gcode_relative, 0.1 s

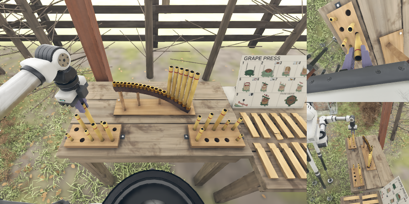R 607 278 188, 1 0 -100, 99 -16 1, 17. Base. Head 0 49. Camera 248 0 631, 66 0 -75, 0 -100 0

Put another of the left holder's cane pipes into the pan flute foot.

G91 G1 X11.1 Y-14.6 Z11.3 A0.0 B0.0 C0.0 S0.0
